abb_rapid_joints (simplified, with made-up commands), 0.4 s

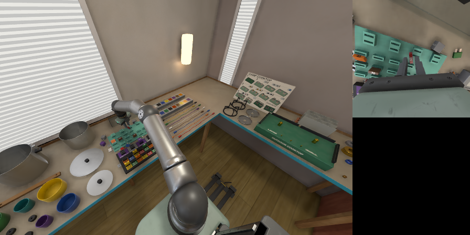R joints 15 73 37 49 -43 63 -7, 764 -23 60, 9 -5 -99, 40 -91 8, 19. Torso joints 536. Base. Camera -4 96 772, 56 -47 -68, -65 -76 0
MoveAbsJ [15.3,72.5,37.4,49.4,-43.1,63.2,-7.3], v10, fine, tool0;
g_MoveTo 19.5;
Set_torso [535.6];
Set_base [0.0,0.0,0.0];

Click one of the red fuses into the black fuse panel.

MoveAbsJ [15.0,74.1,36.9,48.3,-43.0,62.5,-7.3], v40, fine, tool0;
